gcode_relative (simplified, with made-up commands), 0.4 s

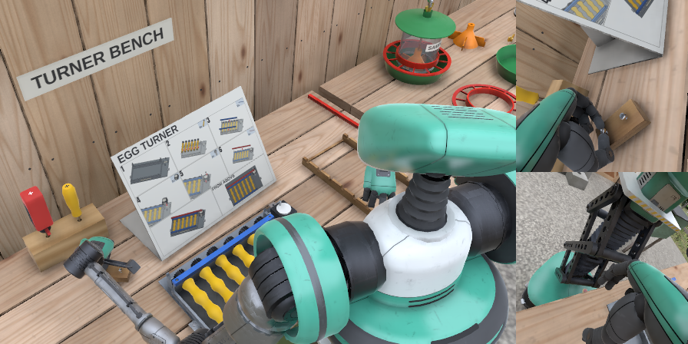R 325 -195 119, 1 0 -100, -90 44 0, 69, tips 15 5 124, 24 89 126, 7 88 125, -10 41 66, -21 39 60. L 471 496 16, 11 17 -98, -90 43 -3, 1, tips 18 -32 106, 19 -54 108, 7 -43 73, -10 -40 65, -22 -39 59. Base. Camera -401 447 1123, 66 -28 -70, -38 -93 1

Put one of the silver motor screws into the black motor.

T1 G91 G1 X0.0 Y0.0 Z0.0 A0.0 B0.0 C0.0 S68.7
T2 G91 G1 X-0.1 Y0.0 Z6.5 A0.0 B0.0 C0.0 S0.9
T2 M100 (ring) 0.1 -0.9 -1.2
